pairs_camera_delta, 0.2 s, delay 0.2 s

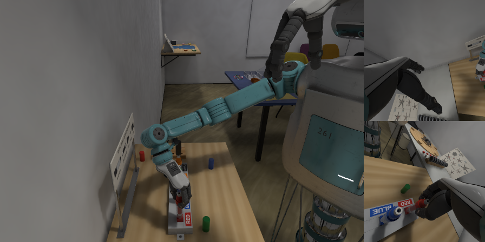R -9 255 738, 0 90 43, 64 33 -70, 20, tips 15 28 124, 24 64 126, 6 62 125. L 189 -90 380, 1 90 43, 85 -23 47, 96, tips 15 12 123, 21 -106 124, 4 -106 125. Base. Camera 1465, -1 -90 -43

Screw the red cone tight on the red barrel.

R: position x=-1 y=+1 z=+1 rotation rx=+0.7 ry=+20.3 rz=+9.9 grip=-18 thumb thumb_x=+1 thumb_y=+16 thumb_z=-4 index index_x=-1 index_y=-7 index_z=-2 middle middle_x=+0 middle_y=-5 middle_z=-3 | L: position x=+0 y=+0 z=+0 | base forward=+0 left=+0 turn_left=+0.0
